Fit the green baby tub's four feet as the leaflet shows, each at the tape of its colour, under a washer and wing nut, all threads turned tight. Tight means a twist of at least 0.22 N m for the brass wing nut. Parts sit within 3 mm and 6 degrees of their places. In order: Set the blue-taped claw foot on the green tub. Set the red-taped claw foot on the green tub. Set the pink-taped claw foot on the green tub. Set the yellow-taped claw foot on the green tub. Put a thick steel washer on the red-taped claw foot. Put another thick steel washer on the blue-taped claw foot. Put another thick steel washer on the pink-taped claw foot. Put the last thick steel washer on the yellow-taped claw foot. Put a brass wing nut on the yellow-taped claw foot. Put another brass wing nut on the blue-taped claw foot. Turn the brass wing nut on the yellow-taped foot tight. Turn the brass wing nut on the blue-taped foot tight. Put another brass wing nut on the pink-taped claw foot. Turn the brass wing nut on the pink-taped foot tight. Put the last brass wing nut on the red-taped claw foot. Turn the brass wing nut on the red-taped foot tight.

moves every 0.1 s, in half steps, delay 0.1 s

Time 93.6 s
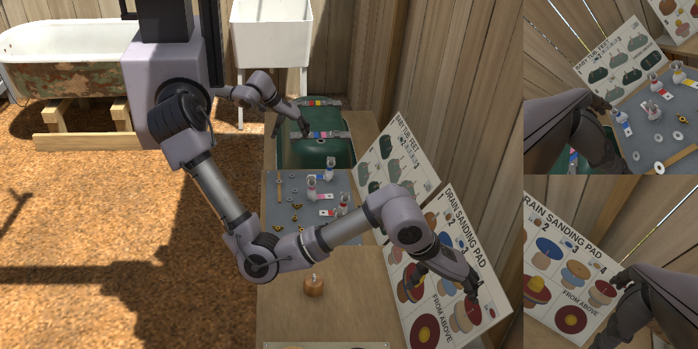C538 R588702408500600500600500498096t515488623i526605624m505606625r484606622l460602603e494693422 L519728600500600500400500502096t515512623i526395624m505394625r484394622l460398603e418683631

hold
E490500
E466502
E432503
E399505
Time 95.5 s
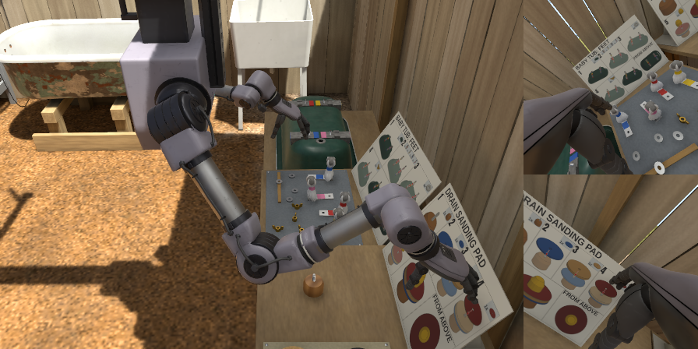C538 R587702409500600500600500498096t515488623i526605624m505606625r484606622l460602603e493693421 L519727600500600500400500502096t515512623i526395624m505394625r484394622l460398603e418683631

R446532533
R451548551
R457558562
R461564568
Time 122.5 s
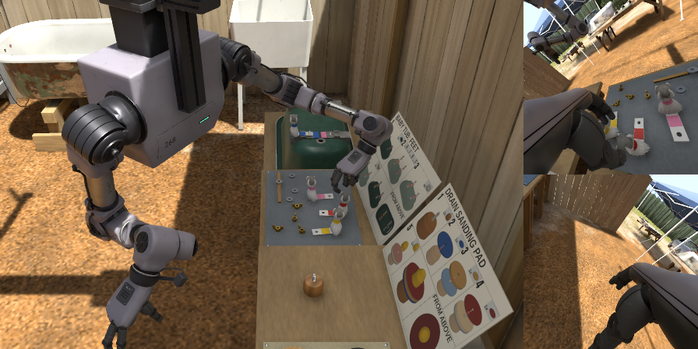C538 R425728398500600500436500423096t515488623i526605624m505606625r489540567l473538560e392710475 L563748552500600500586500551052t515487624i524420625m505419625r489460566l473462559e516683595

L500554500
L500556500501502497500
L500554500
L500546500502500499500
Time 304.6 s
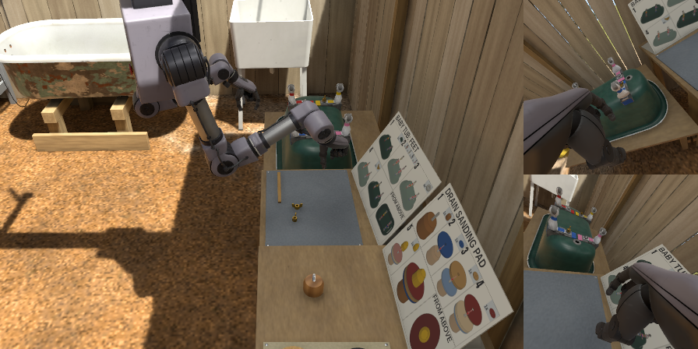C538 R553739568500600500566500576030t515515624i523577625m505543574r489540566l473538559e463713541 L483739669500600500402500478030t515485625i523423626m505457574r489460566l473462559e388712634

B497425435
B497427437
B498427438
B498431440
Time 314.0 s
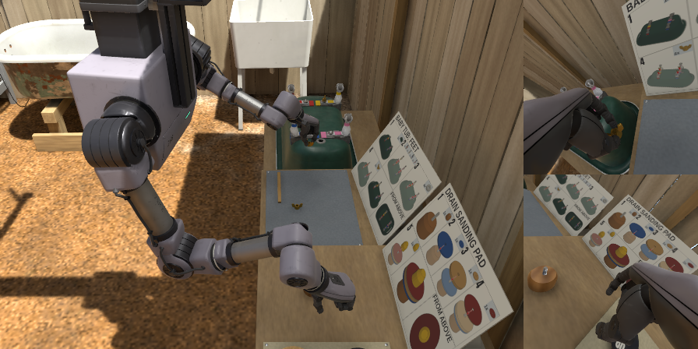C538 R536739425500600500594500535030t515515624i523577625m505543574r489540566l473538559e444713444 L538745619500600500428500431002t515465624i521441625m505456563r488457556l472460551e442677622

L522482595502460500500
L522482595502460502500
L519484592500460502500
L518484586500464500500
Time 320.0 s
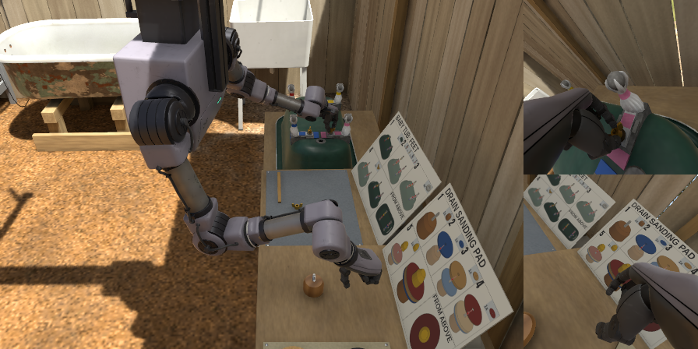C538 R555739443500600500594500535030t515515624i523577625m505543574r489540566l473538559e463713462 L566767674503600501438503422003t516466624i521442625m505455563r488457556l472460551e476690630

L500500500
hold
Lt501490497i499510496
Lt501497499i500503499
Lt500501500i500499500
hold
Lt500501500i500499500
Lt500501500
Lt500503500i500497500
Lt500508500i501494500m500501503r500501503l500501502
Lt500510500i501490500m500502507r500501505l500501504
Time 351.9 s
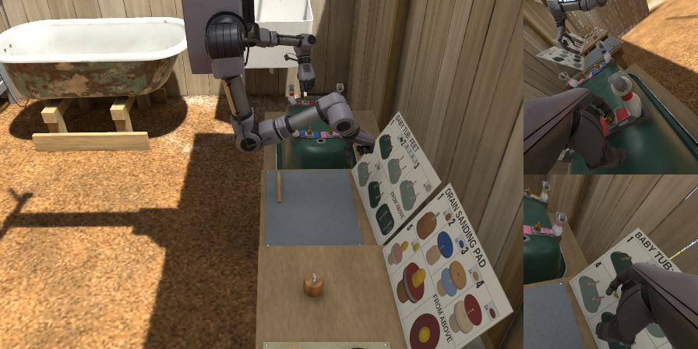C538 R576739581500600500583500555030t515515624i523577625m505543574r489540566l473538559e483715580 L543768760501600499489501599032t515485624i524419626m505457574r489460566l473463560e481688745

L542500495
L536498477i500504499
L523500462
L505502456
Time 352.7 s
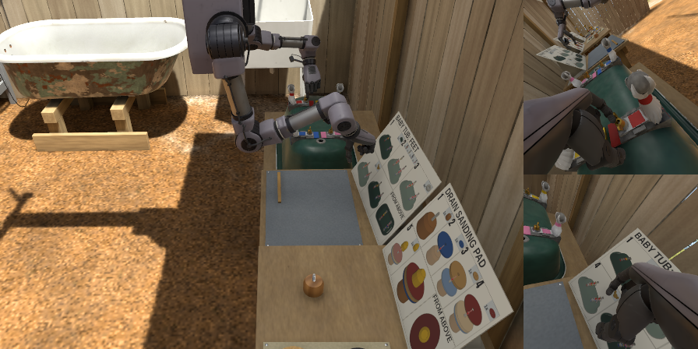C538 R577739581500600500583500555030t515515624i523577625m505543574r489540566l473538559e483715580 L548767752501600500489500599028t515485624i523426625m505457574r489460566l473463560e483691742

L465504531i500496501
L487500542
L511500542
L527500533i499505500
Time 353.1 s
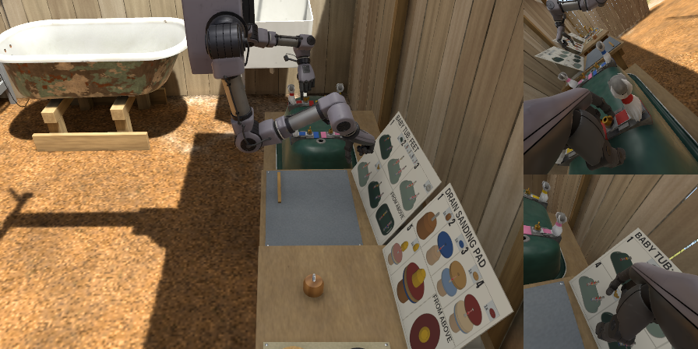C538 R576739581500600500583500555030t515515624i523577625m505543574r489540566l473538559e483715580 L543768758501600499489501599034t515485624i524415626m505457574r489460566l473463560e480689745

L538500513i499508500
L544498493i499508499
L537498473i499507499
L523502460
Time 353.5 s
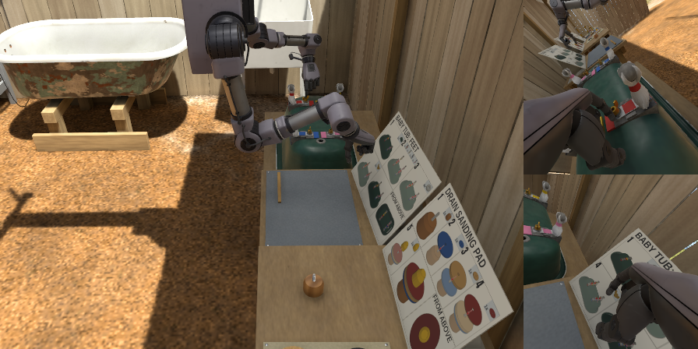C538 R576739581500600500583500555030t515515624i523577625m505543574r489540566l473538559e483715580 L550768760501600500490501599029t514485624i523425625m505457574r489460566l473463560e490689742

L501504458i500499500
L481504462i500496501
L464502475i501494501
L456504491i501492501
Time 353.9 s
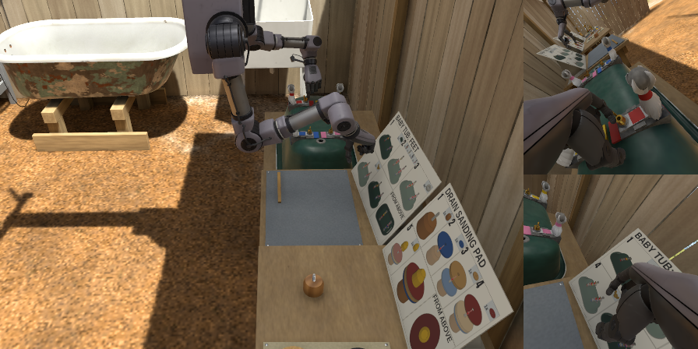C538 R577739581500600500583500555030t515515624i523577625m505543574r489540566l473538559e483715580 L550768753501600500490500599027t515485624i523429625m505457574r489460566l473463560e486691741

L454506513i501492501
L465504531
L491500542
L511500540i500503500
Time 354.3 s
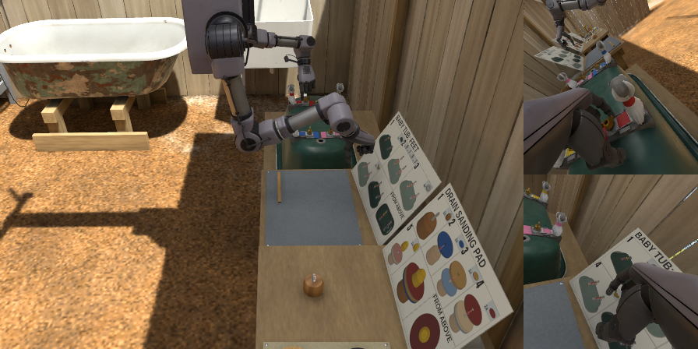C538 R576739581500600500583500555030t515515624i523577625m505543574r489540566l473538559e483715580 L542768756501600500489501599033t515485624i524417626m505457574r489460566l473463560e479689745

L529500529i499506499
L540500511i499508499
L542498489i499508499
L537498473i499506500
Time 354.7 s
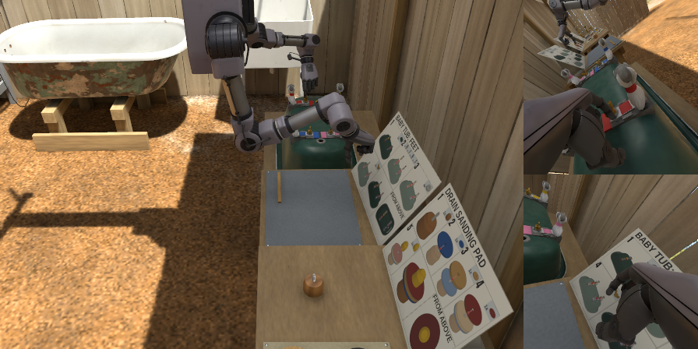C538 R576739581500600500583500555030t515515624i523577625m505543574r489540566l473538559e483715580 L548769761501600499490501599031t514485624i523422625m505457574r489460566l473463560e489689743

L517502460
L499504456i500498500
L477504464i500495501
L462504475i501493501
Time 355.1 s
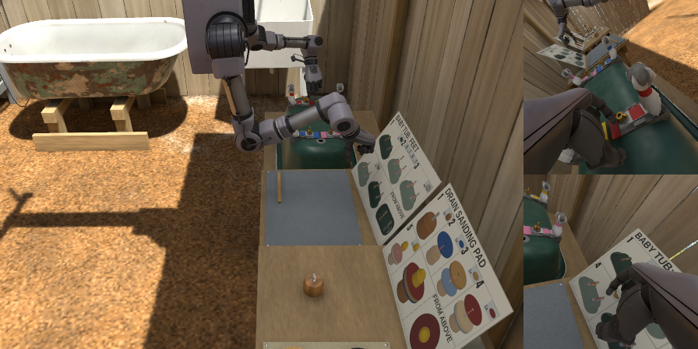C538 R577739581500600500583500555030t515515624i523577625m505543574r489540566l473538559e483715580 L550768754501600500490500599027t515485624i523430625m505457574r489460566l473463560e488691741

L456504495i501491501
L452506515i501491501
L469504533
L493500542
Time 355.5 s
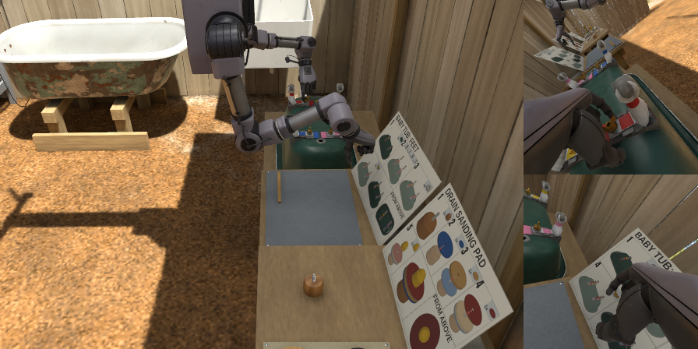C538 R576739581500600500583500555030t515515624i523577625m505543574r489540566l473538559e483715580 L543769755501600500489500599033t515485624i524418626m505457574r489460566l473463560e479690744

L511500534i500503500
L520500522i499506500
L516500510i499508499
Li499509499
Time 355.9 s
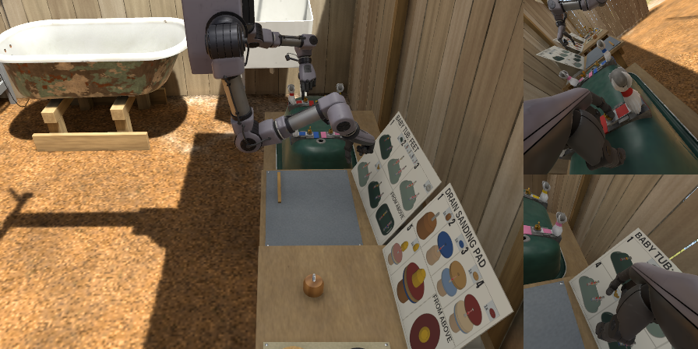C538 R576739581500600500583500555030t515515624i523577625m505543574r489540566l473538559e483715580 L544769761501600499490501599033t515485624i524417626m505457574r489460566l473463560e485689744

Li499508499
hold
L504500502
L510500504
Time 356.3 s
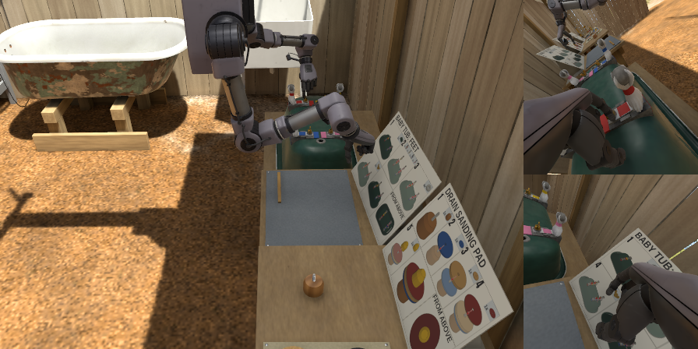C538 R576739581500600500583500555030t515515624i523577625m505543574r489540566l473538559e483715580 L545769761501600500490500599030t515485624i523424625m505457574r489460566l473463560e486689743

L518500502i500502500
L528498495
L530500485i500500501
L525500472
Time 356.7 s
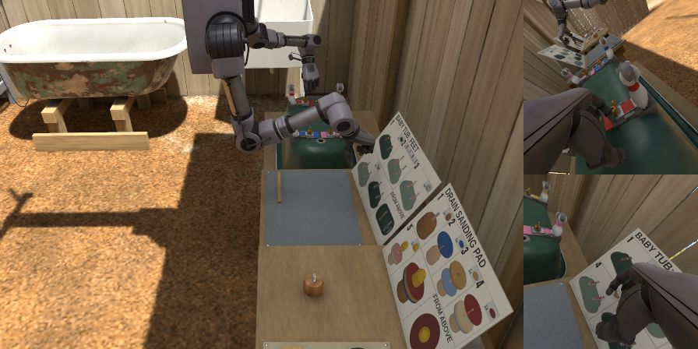C538 R576739581500600500583500555030t515515624i523577625m505543574r489540566l473538559e483715580 L549769761501600500490500599028t515485624i523427625m505457574r489460566l473463560e490689742

L513502464i500497501
L497504462i500496500
L483504468i501494500
L472504477i501492500
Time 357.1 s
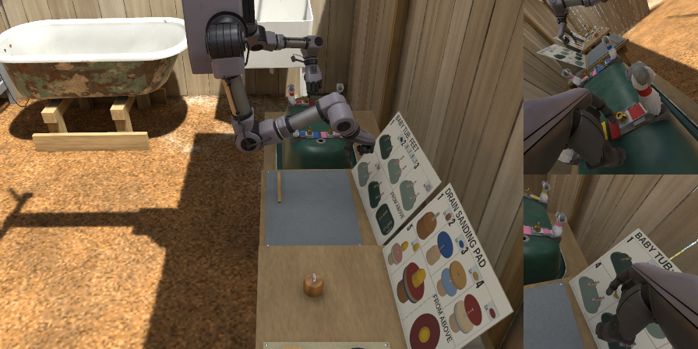C538 R577739581500600500583500555030t515515624i523577625m505543574r489540566l473538559e483715580 L551768755501600500490500599027t515485624i523429625m505457574r489460566l473463560e488691740

L464504487i501491500
L462504503i501494500
L472502515i500496500
L484500518
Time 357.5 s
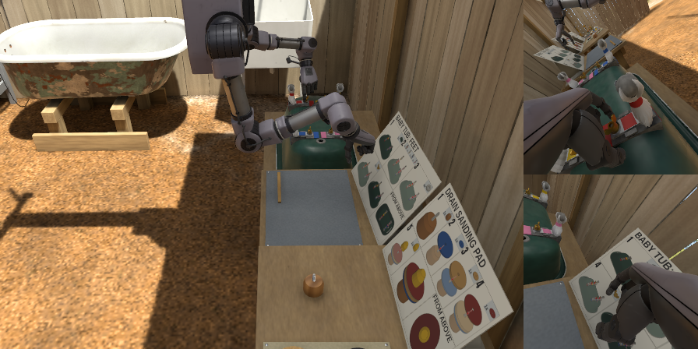C538 R576739581500600500583500555030t515515624i523577625m505543574r489540566l473538559e483715580 L545769753501600500489500599032t515485624i524418625m505457574r489460566l473463560e480691743

L490500516i500502500
L490500506i499505500
L490498500i499507500
L492498508i499508500
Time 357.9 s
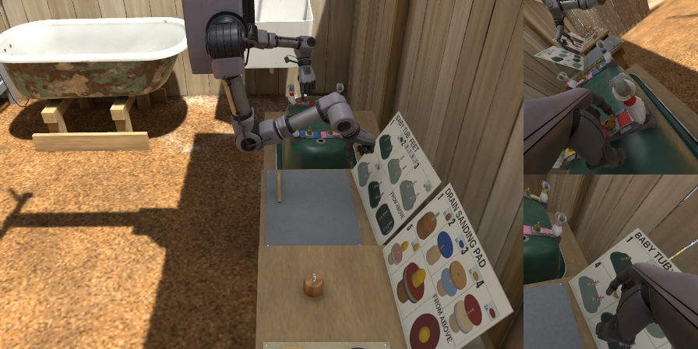C538 R577739581500600500583500555030t515515624i523577625m505543574r489540566l473538559e483715580 L543769755501600500489501599034t515485624i524416626m505457574r489460566l473463560e479690744

L496498522i499508500
L501498530i499509500
L505498532i499510500
L511500532i499512499
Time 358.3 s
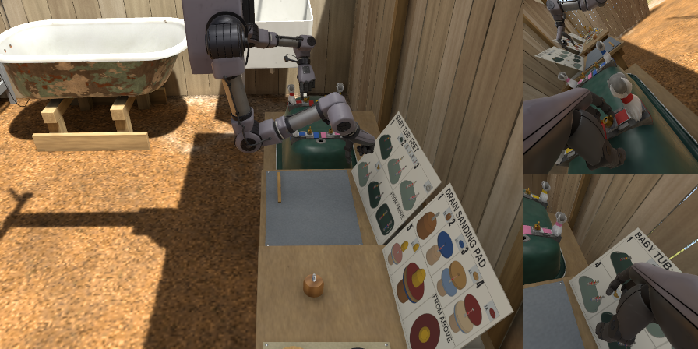C538 R576739581500600500583500555030t515515624i523577625m505543574r489540566l473538559e483715580 L543769758501600499489501599034t515485624i524415626m505457574r489460566l473463560e480689745

L517498532i499515499
L523498528i498519499
L528496525i498523498
L528494521i497527498
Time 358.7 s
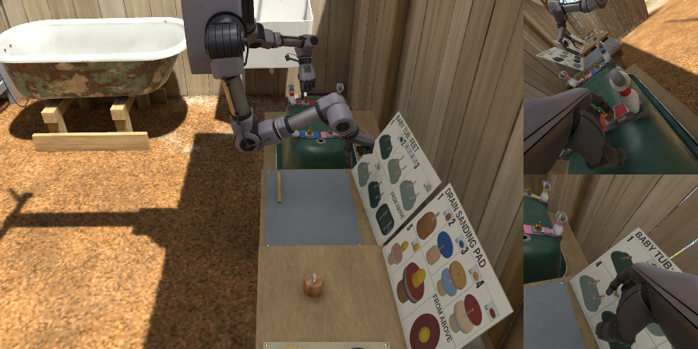C538 R576739580500600500583500555030t515515624i523577625m505543574r489540566l473538559e483715580 L544769761500600498491502600037t515485624i525409626m505457574r489460566l473463560e487689743

L530494519i497530497
Li497533496
Li497535496
Li497537495
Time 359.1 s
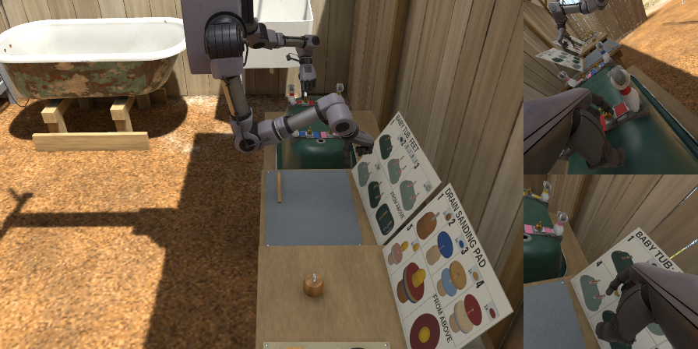C538 R575739580500600500583500555030t515515624i523577625m505543574r489540566l473538559e483715580 L544770761499600497492502600037t515485624i524410625m505457574r489460566l473463560e491689742

Li497538494
Li496539493
L522492516i496539492
L516492506i497539491
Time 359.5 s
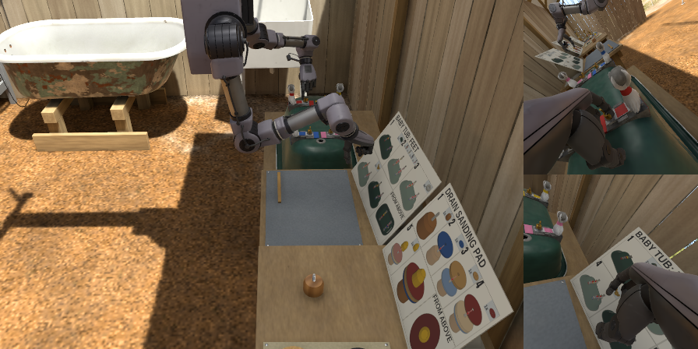C538 R575739580500600500583501555030t515515624i523577625m505543574r489540566l473538559e483715580 L544770761499600497493503600035t515485624i524413626m505457574r489460566l473463560e491689742

L508492498i497538491
L500490492
L494484494
L492476494i498523492
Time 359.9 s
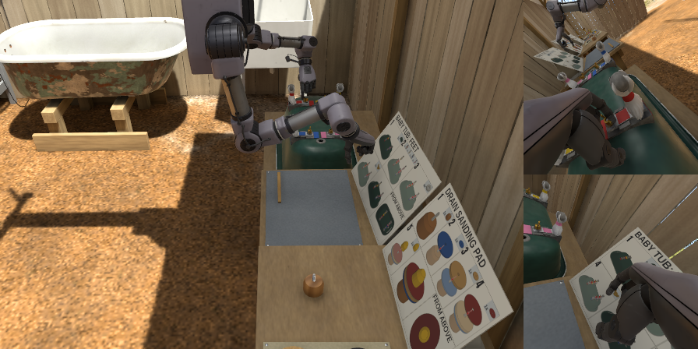C538 R576739580500600500583500555030t515515624i523577625m505543574r489540566l473538559e483715580 L543769757500600499491501600025t515485624i522432624m505457574r489460566l473463560e483690743

L496454496i499513495
L496434494i501482506
L496414498i502474508
L502398504i502476506
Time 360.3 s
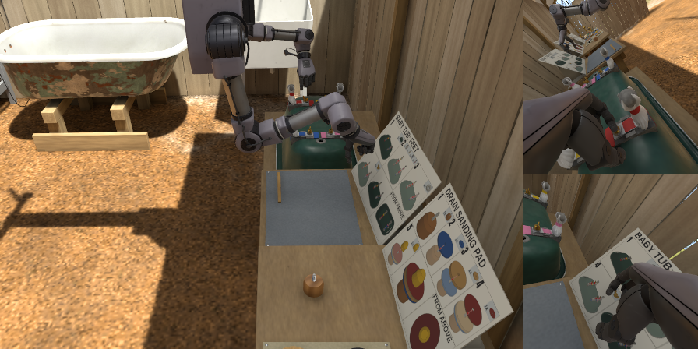C538 R576739581500600500583500555030t515515624i523577625m505543574r489540566l473538559e483715580 L542758756501600500490500599021t515485624i522441622m505457574r489460566l473463560e474684750

L506392510i501487502
L512392520
L517400528
L521412532
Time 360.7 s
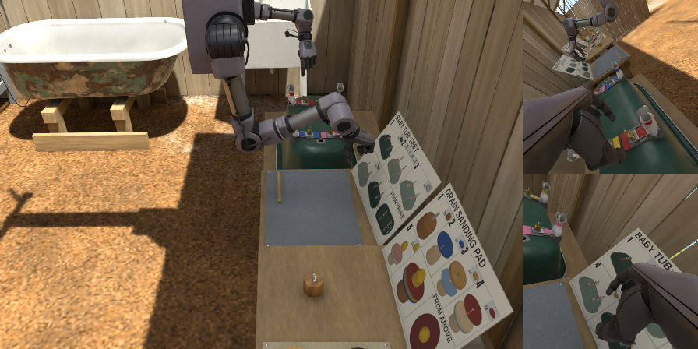C538 R576739581500600500583500555030t515515624i523577625m505543574r489540566l473538559e483715580 L544736759501600501490500599030t515485624i523423625m505457574r489460566l473463560e471665762

L517432528
L514450520
L508472512
hold
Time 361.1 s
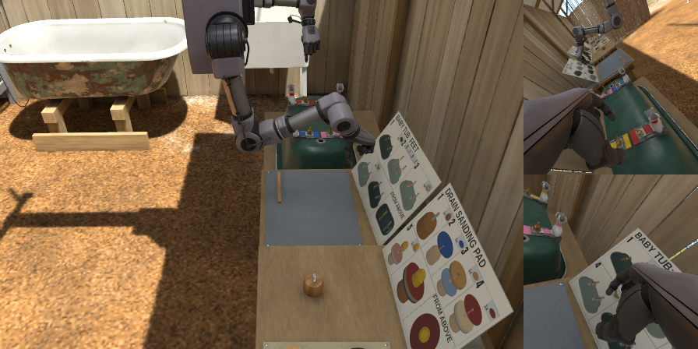C538 R576739581500600500583500555030t515515624i523577625m505543574r489540566l473538559e483715580 L547723764501600500489500599030t515485624i523423625m505457574r489460566l473463560e473656765

L500498502
hold
hold
hold
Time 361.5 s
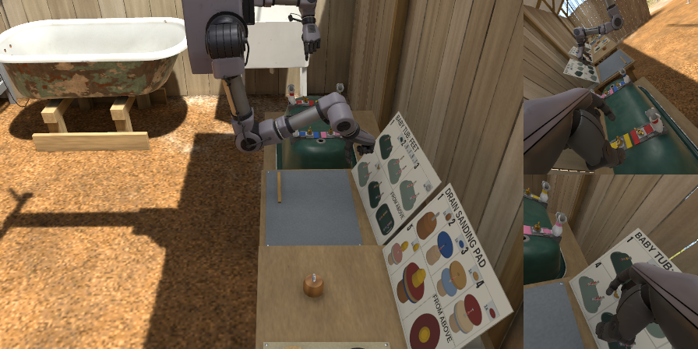C538 R576739581500600500583500555030t515515624i523577625m505543574r489540566l473538559e483715580 L548722764501600500490500599030t515485624i523423625m505457574r489460566l473463560e474655765

hold
hold
hold
hold
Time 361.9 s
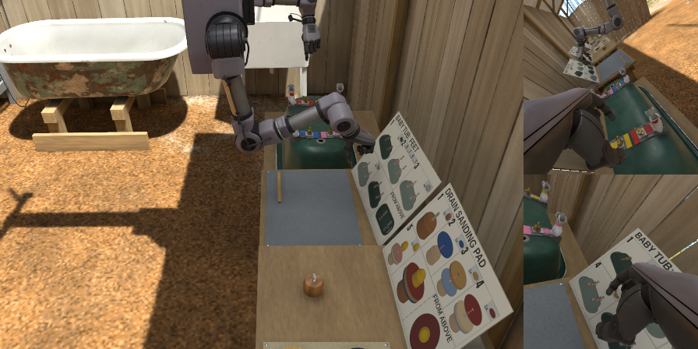C538 R576739581500600500583500555030t515515624i523577625m505543574r489540566l473538559e483715580 L548722764501600500490500599030t515485624i523423625m505457574r489460566l473463560e474655765

done
